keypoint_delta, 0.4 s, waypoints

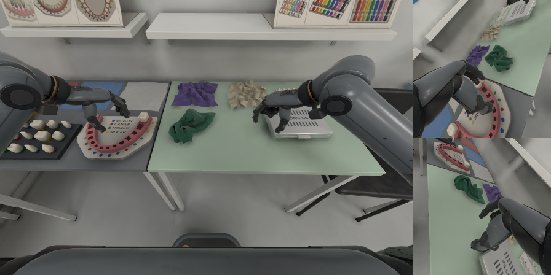R 201 363 344, 0 100 -1, -71 1 70, 39, tips 16 8 124, 27 84 125, 6 44 75, -13 40 67. L -294 340 334, 1 100 -1, -57 0 -82, 61, tips 17 -8 124, 27 -86 125, 6 -85 125, -16 -85 121. Base. Head 0 52. Camera 1301, 0 79 61, 100 0 0

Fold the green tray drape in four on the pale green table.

R500500500503500497497500503i500500500m500500500r500500500 L500500500480500471520500529t500520499i502482500m500478500r503545448 B500500500
